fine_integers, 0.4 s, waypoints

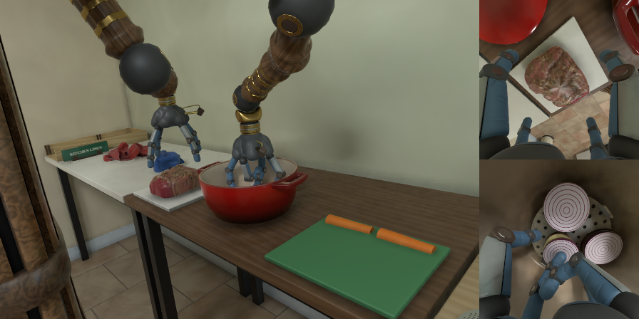R 541 118 52, 0 0 -100, -37 93 0, 123, tips 0 -59 178, -25 0 114, 0 84 179, 6 0 165. L 441 438 144, 0 0 -100, 23 -97 0, 195, tips 0 110 179, 110 0 179, 0 -110 179, -110 0 179. Base. Camera -51 -647 416, 56 79 -26, 79 -60 -11
54129,11788,5205,5845,-30859,-37,12332,0,-5921,17849,-2521,2,11396,-35,8371,17875,650,3,16484,44081,43761,14412,-31190,-3574,34,19540,0,10971,17885,10979,1,17881,-1,-10982,17880,-10983,1,17879,0,0,0

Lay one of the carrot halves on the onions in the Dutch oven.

54432,10012,12498,5452,-30956,-33,12501,0,-6020,17849,-2552,2,11348,-35,8374,17907,685,4,16464,44087,43773,14407,-31178,-3572,32,19540,0,10971,17885,10980,1,17881,-1,-10982,17880,-10984,1,17879,1,-8,-1
